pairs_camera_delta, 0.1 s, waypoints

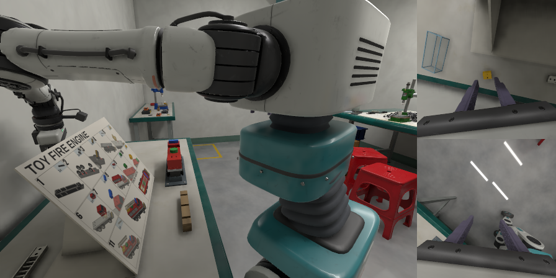R 250 -132 920, 1 95 30, 76 19 -63, 77. L -472 115 638, -5 91 42, 47 39 -79, 46. Base. Camera 395, -1 -95 -30

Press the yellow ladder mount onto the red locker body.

R: position x=+0 y=+0 z=+0 rotation rx=-0.1 ry=+0.0 rz=+0.0 | L: position x=+0 y=+8 z=-1 rotation rx=+1.3 ry=-0.2 rz=+0.6 | base forward=+0 left=+0 turn_left=+0.0
